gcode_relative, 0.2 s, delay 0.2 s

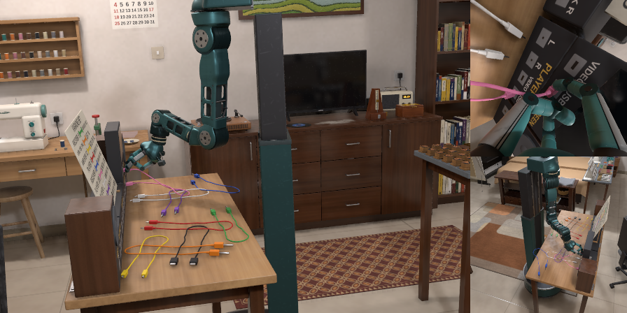R 460 -160 117, 78 20 -60, 58 15 80, 25, tips 0 30 107, 15 9 149, -13 8 148. Base. Camera -53 1838 628, 5 -97 -23, -100 -4 -5

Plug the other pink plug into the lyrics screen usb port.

G91 G1 X-5.2 Y-1.2 Z1.2 A0.0 B0.0 C0.0 S10.1
M100 (base) 0.2 0.0 0.0
